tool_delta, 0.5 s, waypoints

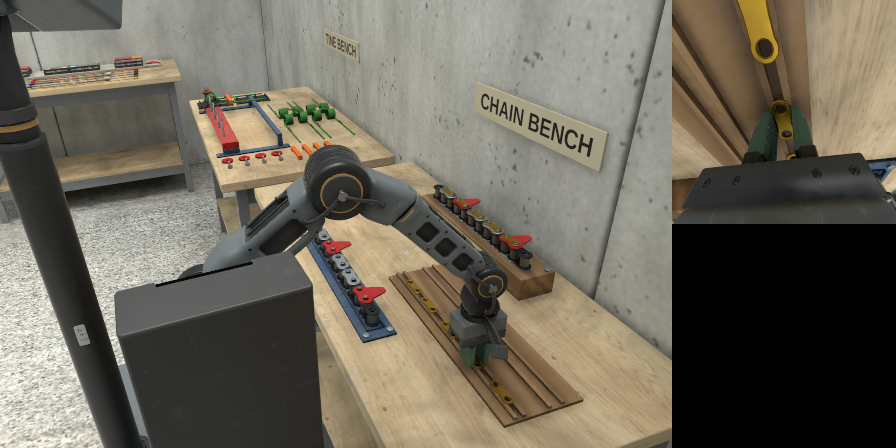R 248 741 806, 0 100 0, -95 0 -32, 21. Base. Camera 770, -2 47 88, 100 4 0

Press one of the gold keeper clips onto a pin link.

R493503466500500500489
